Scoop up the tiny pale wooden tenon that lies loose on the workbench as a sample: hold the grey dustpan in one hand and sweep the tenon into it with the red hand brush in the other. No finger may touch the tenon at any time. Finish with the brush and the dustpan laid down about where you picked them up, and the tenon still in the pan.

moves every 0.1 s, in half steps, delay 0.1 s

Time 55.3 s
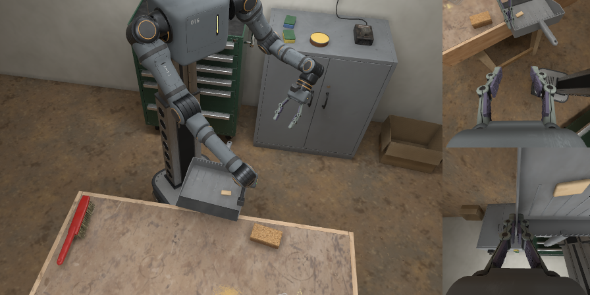C550 R533804461513586549403501524002e475738495 L573771515455571445422500563058e563748618

R413512475499456504500 L560500522
R413512475501456504500 L552506520
R413510471499456504500 L545510517
R413510469499456502500 L535512516
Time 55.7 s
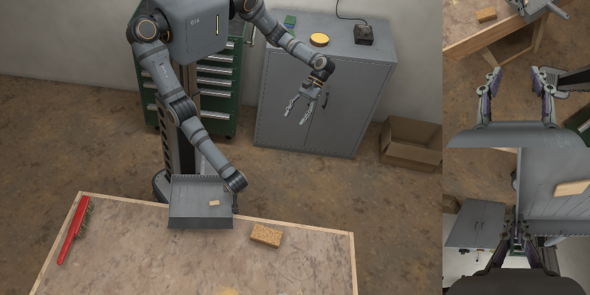C550 R519807456500586551400501497002e471737491 L585771519455571445423500563058e571742621

R411508468499456502500 L525510513
R412506466499454502500 L516506510
R413502463497454503500
R414500461497456503500
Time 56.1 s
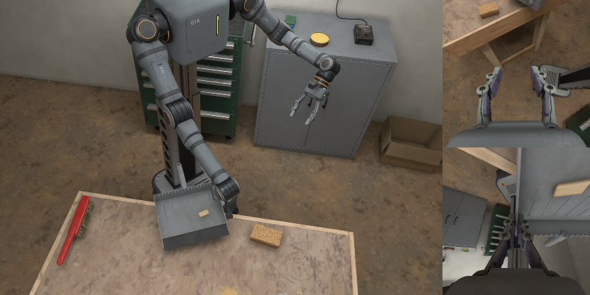C550 R504809450486586549405501470002e468737488 L590773521455571445423500563058e572740621

R415498457497456503500
R417494453499456502500
R418490449499456502500
R420486448497456501500
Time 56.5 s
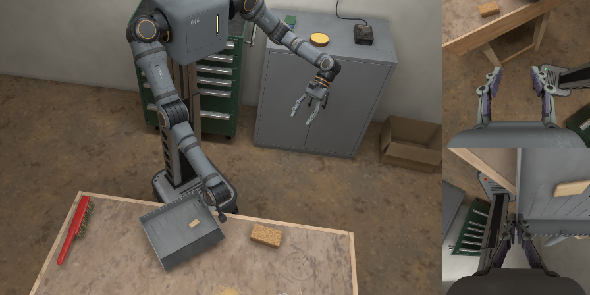C550 R490809443473587542416501445002e464737486 L591773521455571445422500563058e573740621

R421484446497456503500
R422482444497454503500
R422478444497454501500
R421478446497456501500
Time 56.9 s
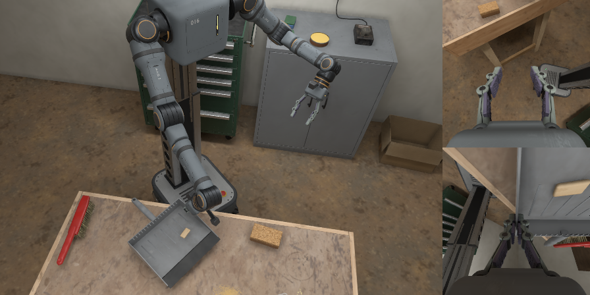C550 R476807433463586534434501425002e460736483 L591773521455571445422500563058e573740621

R417480451497456501500
R413486458497456501500
R407494469497456503500
R405504483498456506500
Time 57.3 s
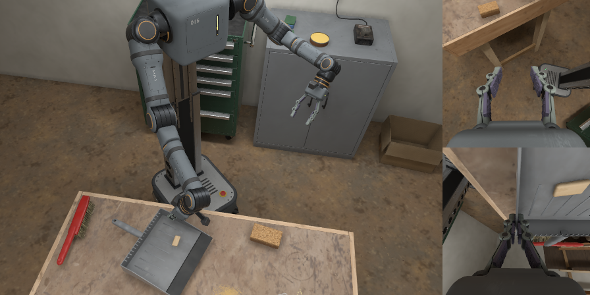C550 R463805424456587522458501409002e453739483 L591773521455571445422500563058e573740621

R406516498499456508500
R415528507501458511500
R431538511499462508500
R452544511498472506500
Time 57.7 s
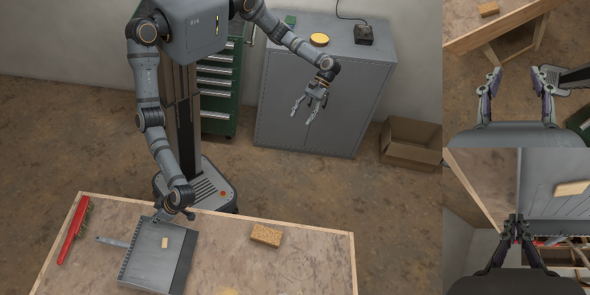C550 R447807421448585510483501401002e442746489 L590773521455571445422500563058e573740621

R472546508
R488538504497494501500 L499498502
hold
hold
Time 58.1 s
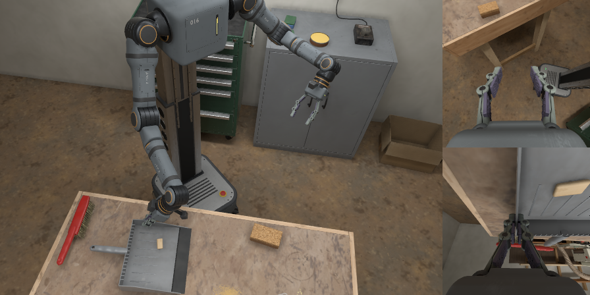C550 R440815422445584503496501400002e438749493 L590773521455571445422500563058e573740621

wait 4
L497498501
hold
hold
L497498503
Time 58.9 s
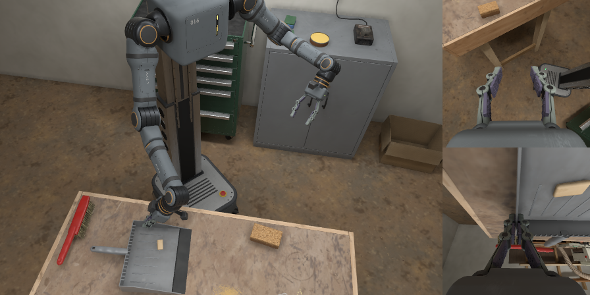C550 R440816422445584502496500400002e438749494 L590773521455571445422500563058e572740621

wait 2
R499498502500500500540
R499498502500500500540
R499498502500500500540
R499496502500498500540
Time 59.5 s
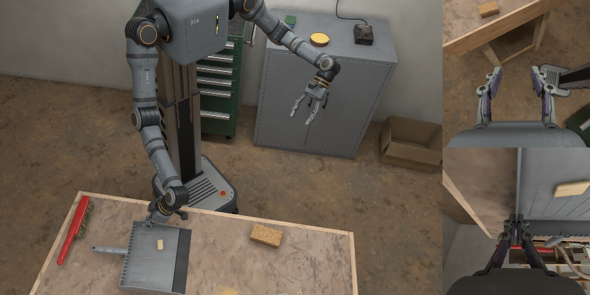C550 R440816422445584502496500400003e439749493 L590773521455571445422500563058e572740621

R499498504500500500539
hold
hold
hold
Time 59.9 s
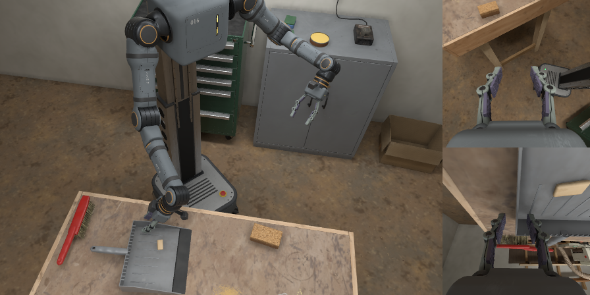C550 R440816423445584502496500400050e438749494 L590773521455571445422500563058e572740621

R500494500
R510478501
R521458501501500498500
R532436500499500489500
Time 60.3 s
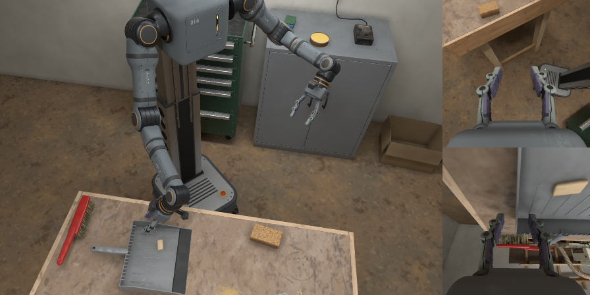C550 R441815422445584502496500400050e439749494 L590773521455571445422500563058e572740621

R536420499499500478500
R532408500498500463500
R523404499498500451500
R513406500500500443500
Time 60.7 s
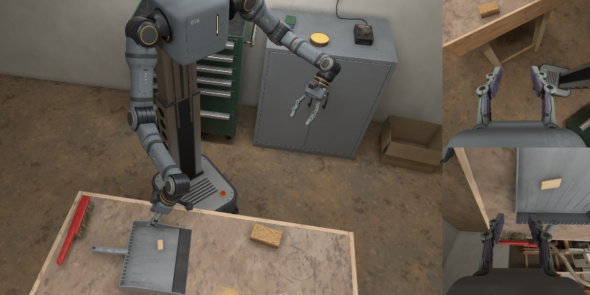C550 R448801422458591501496499400050e435749494 L590773521455571445423500563058e572740621

R506410502500500443500
R503424503501500452500
R503440503500500462500
R503462503501500477500
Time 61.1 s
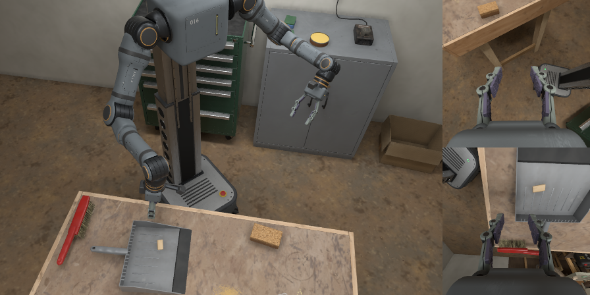C550 R449787422488599500496499400050e415743491 L590773521455571445422500563058e572740621

hold
hold
hold
hold
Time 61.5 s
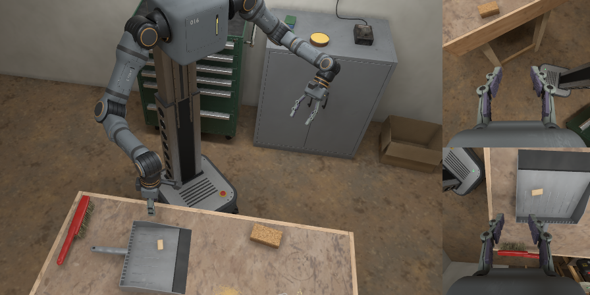C550 R450783422495600500496500400050e409739490 L590773521455571445422500563058e572740621

hold
hold
hold
hold
hold
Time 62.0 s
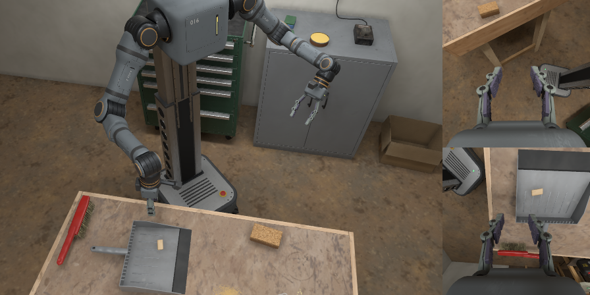C550 R449783422495600500496500400050e409739490 L590773521455571445422500563058e572740621

hold
hold
hold
hold
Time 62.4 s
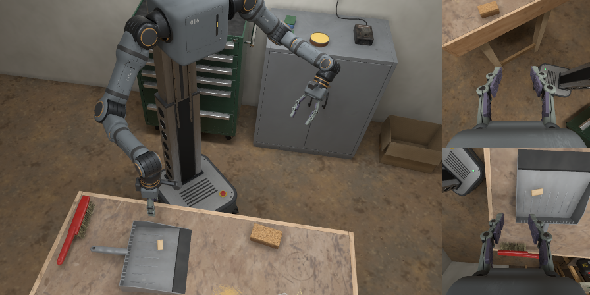C550 R450783422495600500496500400050e409739490 L590773521455571445422500563058e572740621

hold
hold
hold
hold
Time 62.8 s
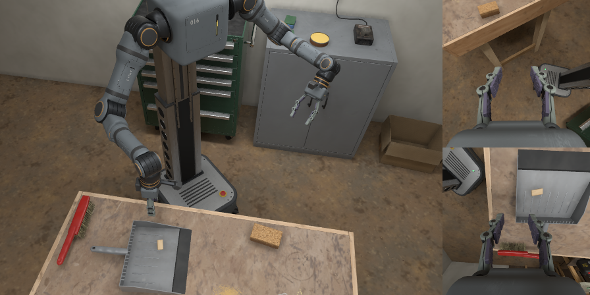C550 R450783422495600500496500400050e409739490 L590773521455571445422500563058e572740621

done
